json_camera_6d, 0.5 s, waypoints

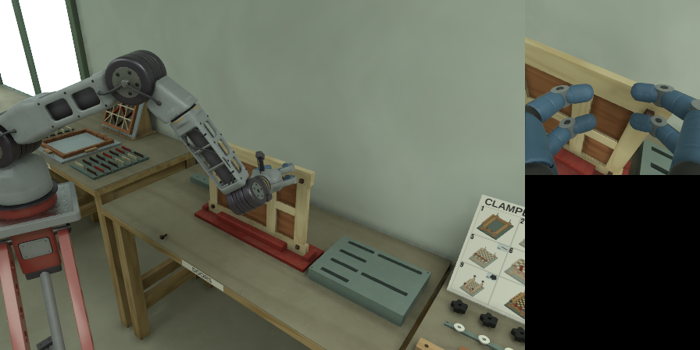R 51 -9 1203, 36 -25 90, 91 -9 -40, 36, tips 19 -26 131, 18 26 131, -18 26 130, -18 -26 130. Base. Camera 872, 1 -89 -45
{"arm": {"position": [0.051, -0.009, 1.203], "rotation": [-0.186, -0.962, -0.198, 0.912, -0.094, -0.399], "gripper": 0.036, "thumb": [0.019, -0.026, 0.131], "index": [0.018, 0.026, 0.131], "middle": [-0.018, 0.026, 0.130], "ring": [-0.018, -0.026, 0.130]}, "base": [0.000, 0.000, 0.000]}

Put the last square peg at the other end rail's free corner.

{"arm": {"position": [-0.027, 0.022, 1.249], "rotation": [-0.489, -0.871, 0.041, 0.872, -0.489, 0.012], "gripper": 0.037, "thumb": [0.019, -0.027, 0.131], "index": [0.018, 0.026, 0.130], "middle": [-0.018, 0.026, 0.130], "ring": [-0.018, -0.026, 0.130]}, "base": [0.000, 0.000, 0.000]}
